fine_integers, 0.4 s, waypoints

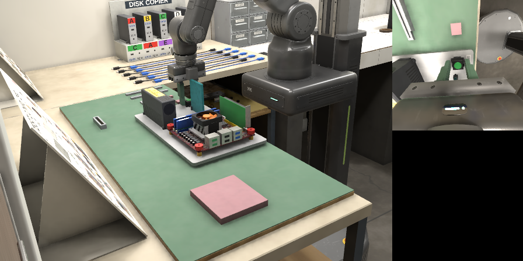R 397 -94 44, 0 0 -100, -100 1 0, 35. Base. Camera 966 997 483, -43 -80 -41, -87 50 -6
39750,-9355,4433,22153,-22272,16,3460,0,0,0

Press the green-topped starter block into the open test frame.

39704,-9340,5583,22154,-22275,20,3459,2,8,0
